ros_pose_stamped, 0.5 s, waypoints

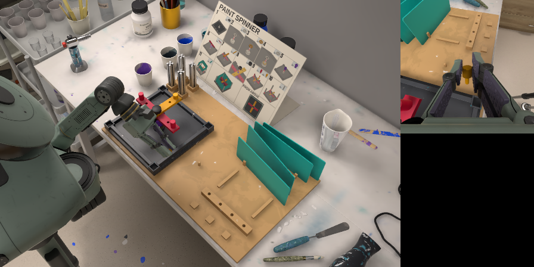R 521 10 149, 27 -74 -62, -94 -33 -1, 16. Camera 146 -634 1195, 37 48 -80, 78 -62 -1
pose: {position: {x: 0.5214, y: 0.0096, z: 0.1492}, orientation: {x: 0.733, y: -0.521, z: 0.359, w: 0.249}}
gripper: {position: 0.0164}

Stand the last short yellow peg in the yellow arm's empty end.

pose: {position: {x: 0.5122, y: 0.1327, z: 0.1728}, orientation: {x: 0.676, y: -0.386, z: 0.547, w: 0.307}}
gripper: {position: 0.0097}
